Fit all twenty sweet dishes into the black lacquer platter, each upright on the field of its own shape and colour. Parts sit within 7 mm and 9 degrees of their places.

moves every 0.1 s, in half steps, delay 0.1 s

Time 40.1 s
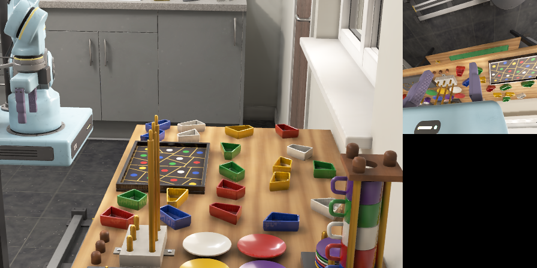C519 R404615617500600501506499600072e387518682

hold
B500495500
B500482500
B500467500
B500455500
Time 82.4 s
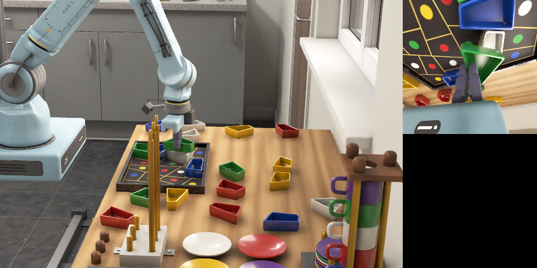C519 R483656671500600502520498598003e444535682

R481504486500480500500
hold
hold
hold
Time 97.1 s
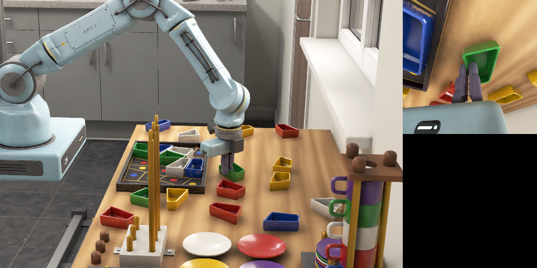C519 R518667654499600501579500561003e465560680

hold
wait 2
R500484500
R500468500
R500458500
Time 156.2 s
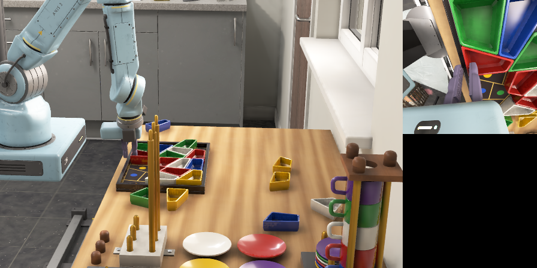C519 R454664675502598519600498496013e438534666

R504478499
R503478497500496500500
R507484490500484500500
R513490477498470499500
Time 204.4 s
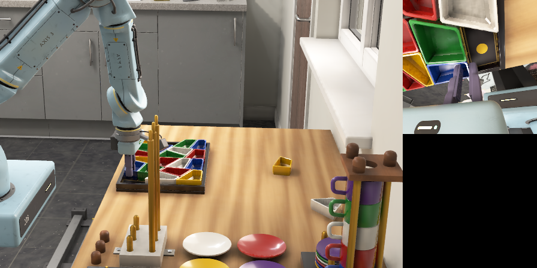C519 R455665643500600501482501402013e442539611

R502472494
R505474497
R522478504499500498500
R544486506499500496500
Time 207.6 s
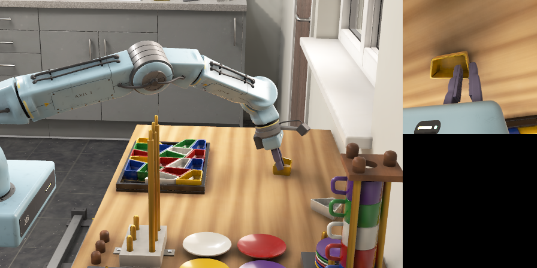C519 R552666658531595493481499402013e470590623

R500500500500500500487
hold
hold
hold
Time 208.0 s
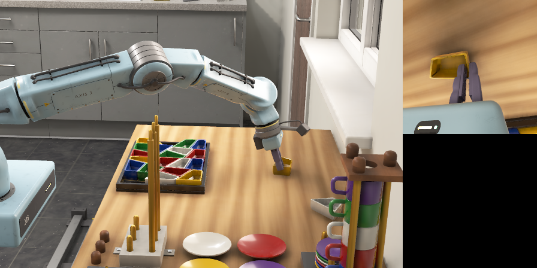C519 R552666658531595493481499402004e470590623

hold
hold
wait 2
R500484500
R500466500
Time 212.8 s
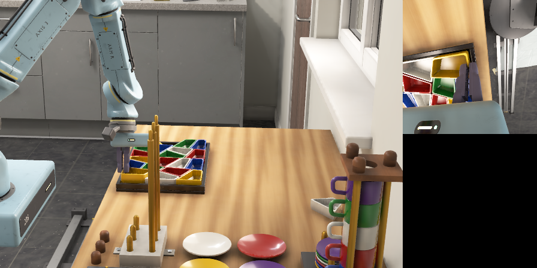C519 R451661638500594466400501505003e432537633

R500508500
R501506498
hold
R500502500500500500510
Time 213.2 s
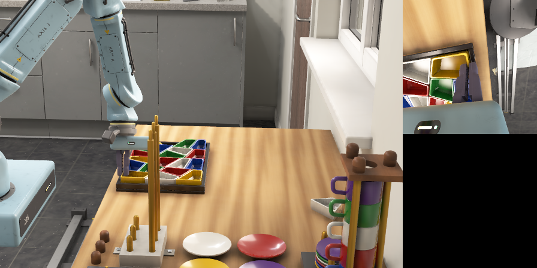C519 R451663638500594466400501505003e433538634

R500502500500500500507
hold
hold
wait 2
R498490499
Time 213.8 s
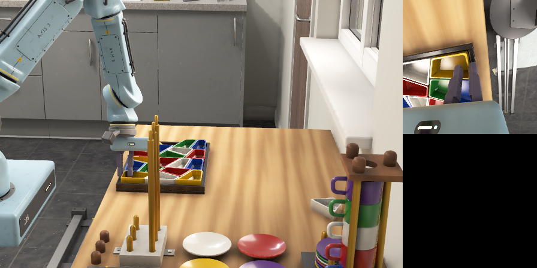C519 R451663638500594466400501505013e433539634

R496478501
R496474499
R502476499500504500504
R521482493502514501500
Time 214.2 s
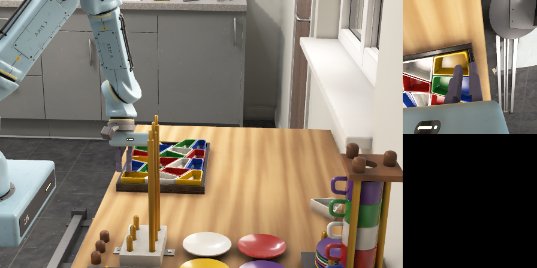C519 R450660638500594466400501505013e431536632

R543488487505526504500
R571494476509544507500
R594498468510558509500
R610500462512568508500
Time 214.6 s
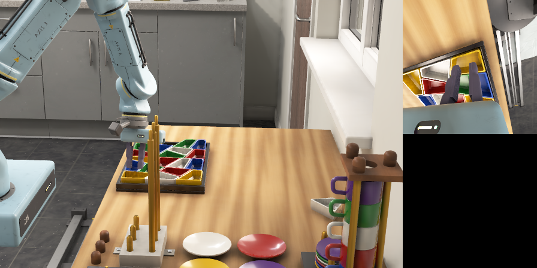C519 R459657636491595471403499524017e435537624

R617500460515572506500
R620500459517574505500
R619502461516574502500
R617500462517574499500
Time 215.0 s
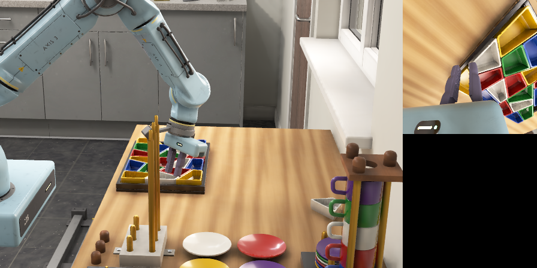C519 R484657628475596490429489570017e449546609

R619500461518576497500
R618500458516576494500
R619502461514576494500
R618500462513574491500
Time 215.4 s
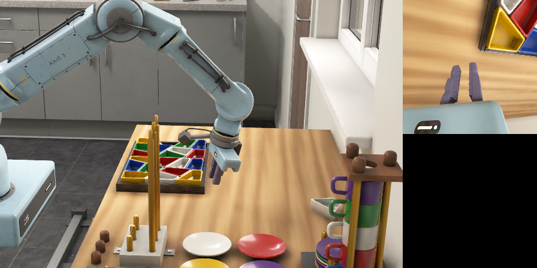C519 R510657619478596516477479595017e458557598

R617500462513574489500
R618500462513576485500
R619502461509576484500
R618504464507574483500
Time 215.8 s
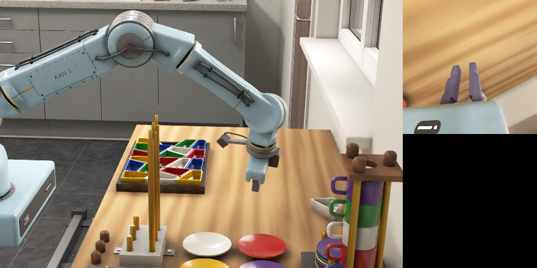C519 R536657611500595532529469591017e465569591

R615506466505572483500
R599506472504562487500
R579506478501550488500
R549506487500532492500
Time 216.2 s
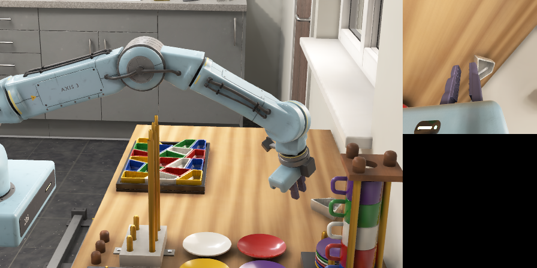C519 R560658603526592529567461564017e470582592

R524504496499516496500
hold
hold
R502500501
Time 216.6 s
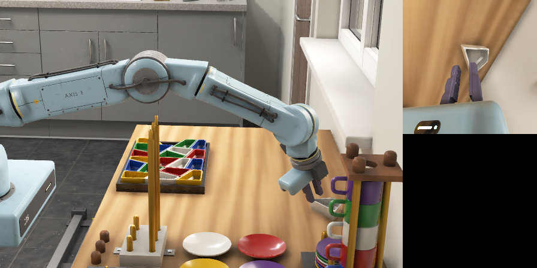C519 R567659601533591525575459552017e472588594

hold
hold
R501508502
R505516504
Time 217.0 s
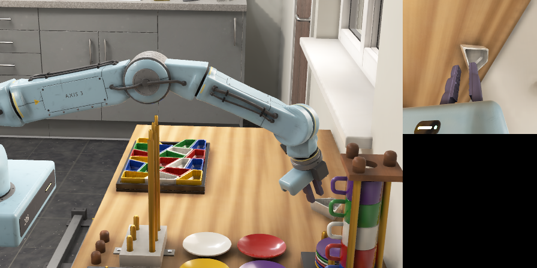C519 R567659601534591524574459552017e472588594

R509520507
R509520507
R507522506
R507522504
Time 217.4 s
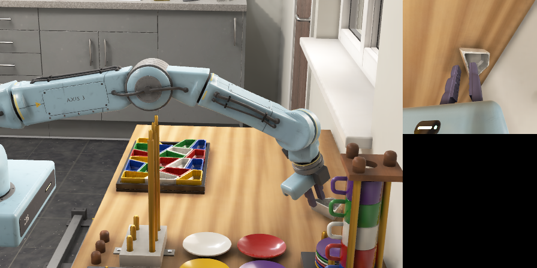C519 R568663602534591524574459553017e473593595

R505516504
R502508501
R498504499
hold
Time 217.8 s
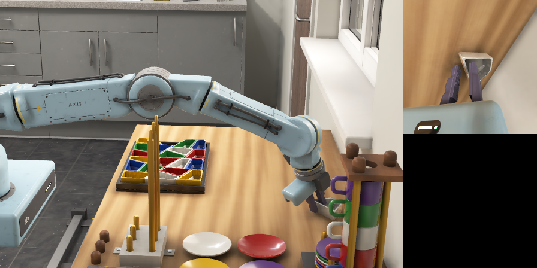C519 R569666603533591524574459553017e474597595

hold
hold
R500500500500500500483
hold
hold
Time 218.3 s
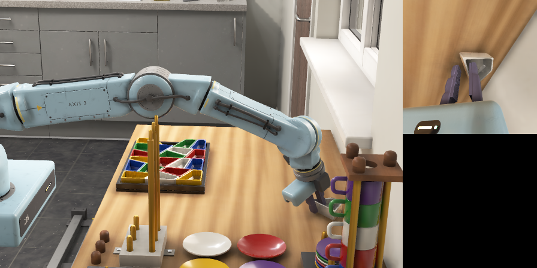C519 R569666603534591524574458553015e474597595

hold
hold
hold
hold
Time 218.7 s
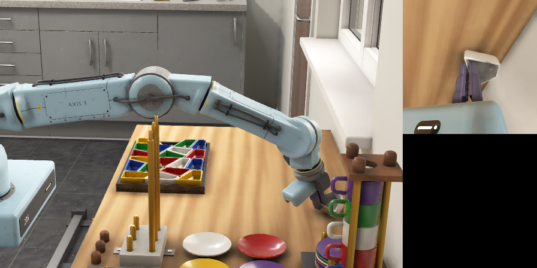C519 R569666603534591524574459553003e474597595

hold
R500484500
R500468500
R500458500
R500458500
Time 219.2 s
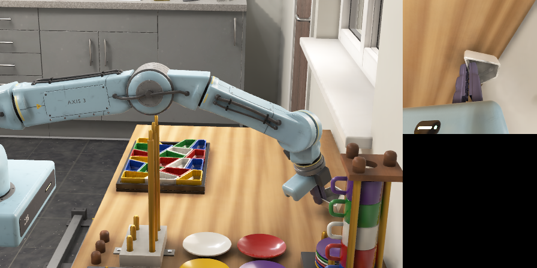C519 R569662603534591524574459553003e474595595

R499462502500498500500
R495470503500494500500
R484482512500484500500
R469492522498468501500
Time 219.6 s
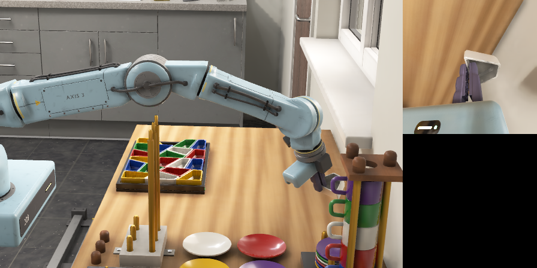C519 R568655603533591525572459555003e473590595

R448498539495444505500
R429500555492424506500
R417498566491410504500
R413500573491404504500
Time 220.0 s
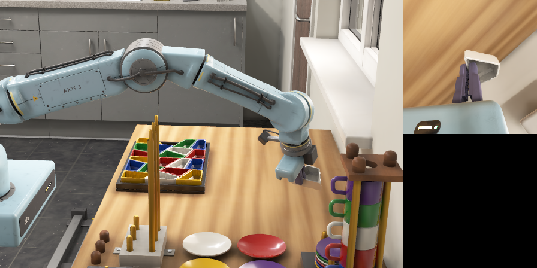C519 R556654613517593533541463583003e470582595

R413500575491402504500
R414500578489402501500
R418500579490402499500
R421500582490402497500
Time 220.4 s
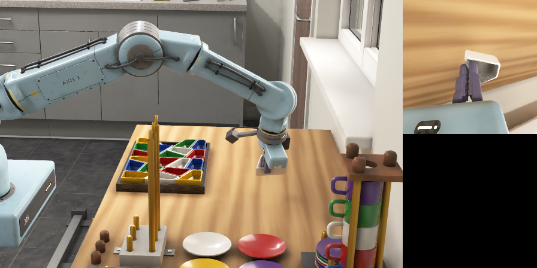C519 R537654629492595529474470592003e467574600

R423500584491402493500
R424500585491404493500
R426500587494402492500
R428500586496404493500
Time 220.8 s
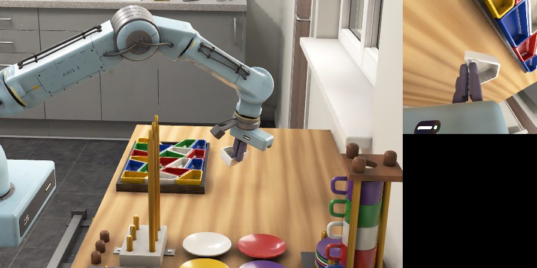C519 R520654647480597512417477551003e464568611

R430498588498404491500
R433500591499402489500
R437500592501404490500
R436498594503406490500
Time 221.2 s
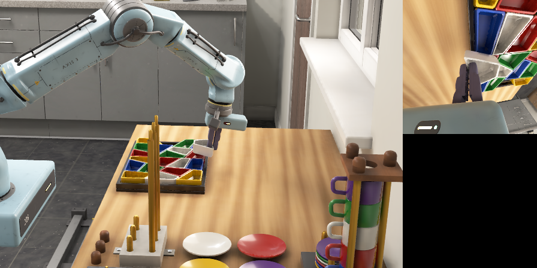C519 R505654667484599497403484481003e459563623

R438500597505404491500
R440500595506404493500e484500541
R444502597508406494500e489508539
R448504596507410496500
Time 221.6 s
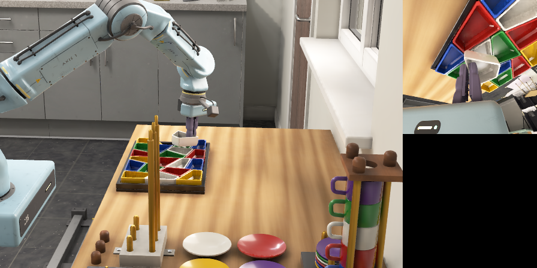C519 R491654687494600493440491421003e454561633

R455506585507420498500
R467506568507438498500
R479504540504462499500
R488502520502480501500
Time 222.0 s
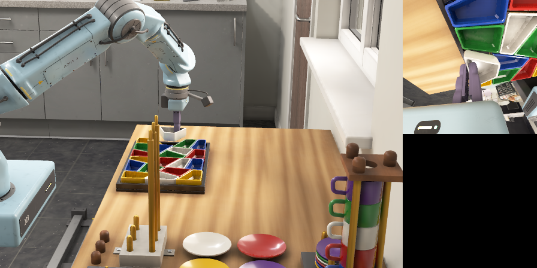C519 R483655704499600497490497401003e452564641

R496502507502492501500
hold
hold
R500500500
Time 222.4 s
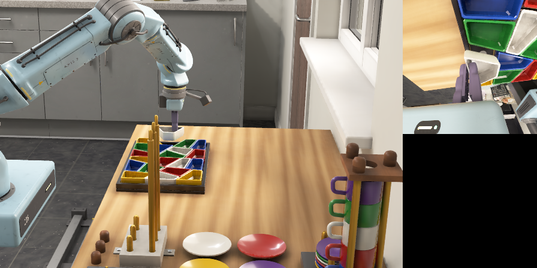C519 R482656706499600498495498400003e452565642

R502506501
R502510501
R500512500
R500510500
R501510496
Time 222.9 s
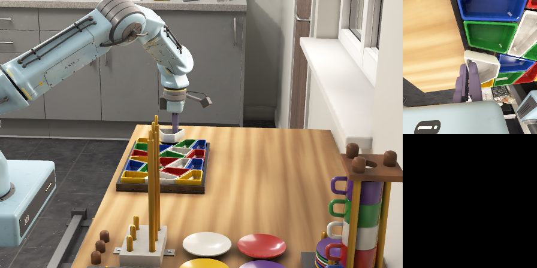C519 R482658706499600497495497400003e452566643

R500508494
R498506491
R500506494
R501508496
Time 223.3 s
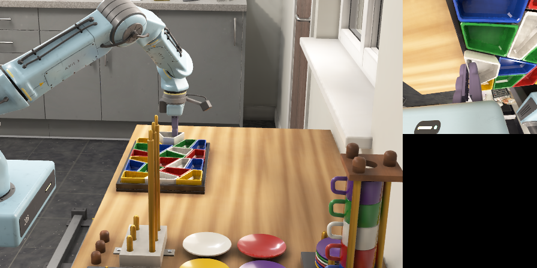C519 R482659705499600498495498400003e453566642

R501510498
R500510500
R500512500
R498512499
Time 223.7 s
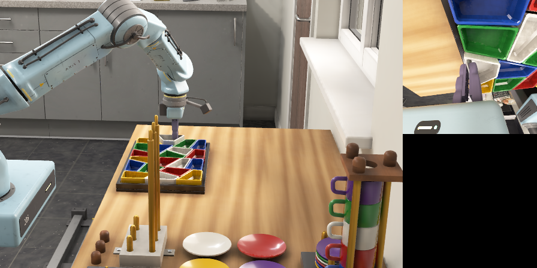C519 R482661704499600498495497400003e453567642

R498512499
R500508500
R500506500
R500502500
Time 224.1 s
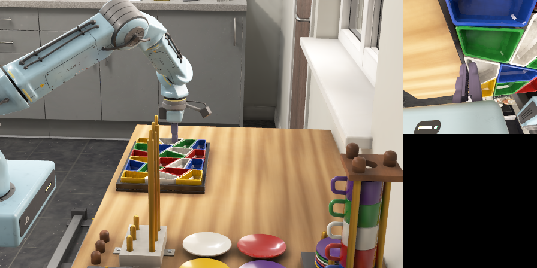C519 R482664704499600497495497400003e454569643

R500502500500500500510
R500502500500500500507
hold
hold
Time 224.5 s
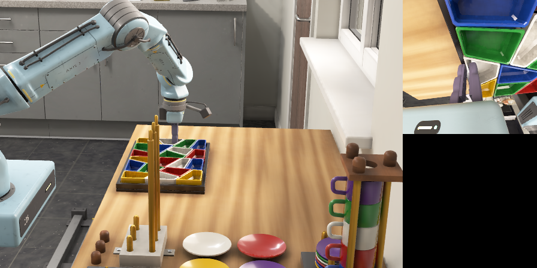C519 R482664704499600497495497400011e454569643

hold
hold
R501468498
R499434496
R492410498500502500500
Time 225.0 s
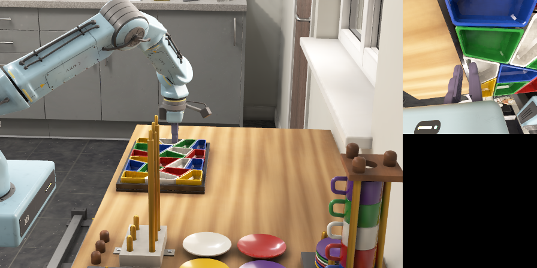C519 R482662704499600497495497400013e453567642

R481406503500506500540
R454406508500514500540
R426410511500522500540
R400422518502530501540
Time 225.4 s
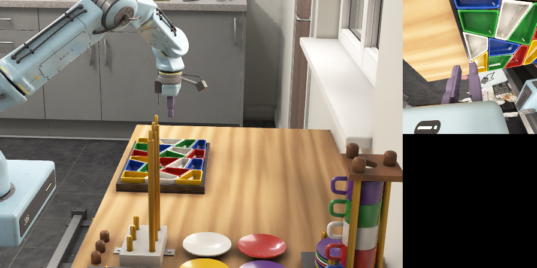C519 R477642704500600498490498401020e446555639

R382436521502538501539
R376456521500540500500
R373472523500540500500
R376486521502540501500
